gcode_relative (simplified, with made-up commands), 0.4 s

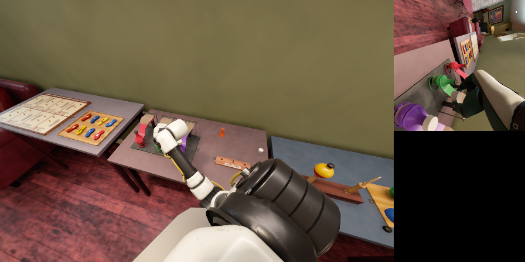R 516 -274 202, 37 -45 -81, 77 64 -1, 14, tips 15 26 124, 15 65 125, 6 45 63, -10 42 56, -22 42 51. Base. Head -44 46. Camera 50 -59 758, 50 -48 -73, -69 -72 0

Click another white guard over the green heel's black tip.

G91 G1 X62.4 Y14.9 Z-11.1 A0.0 B0.0 C3.3 S0.0
